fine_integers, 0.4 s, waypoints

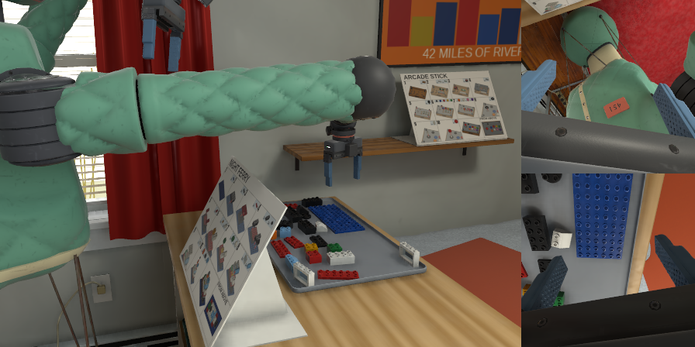R 932 -58 946, 4 1 -100, 100 -6 4, 99. L 365 -89 1310, -21 -15 -97, -72 -65 26, 110. Base. Camera -42 -1020 1336, 55 79 -27, 82 -58 -2
93233,-5804,94573,22689,21399,517,9900,36467,-8933,131002,26573,-11857,-1962,11000,0,0,0

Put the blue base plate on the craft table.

93631,-2212,87175,25759,17967,-2,9900,36483,-8903,130981,26570,-11861,-1961,11000,0,-15,2
